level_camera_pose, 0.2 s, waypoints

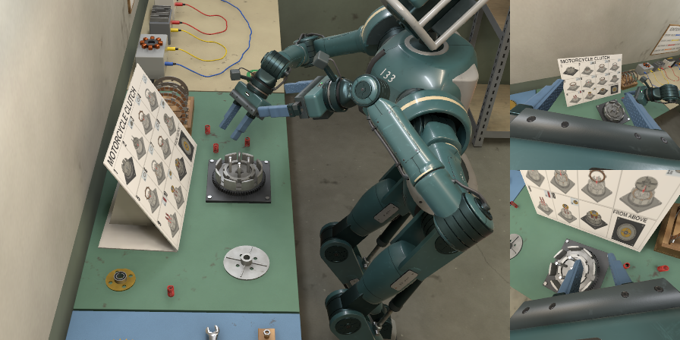R -35 1112 1525, -55 75 -36, -55 0 83, 46. L 71 820 1236, -83 38 42, 48 8 87, 110. Base. Camera 1236, 2 63 77, 100 -3 0
R491778631445575464445500583046 L518705559417538542548508587110 B500500500

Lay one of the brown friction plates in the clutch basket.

R484777640439574473459499591022
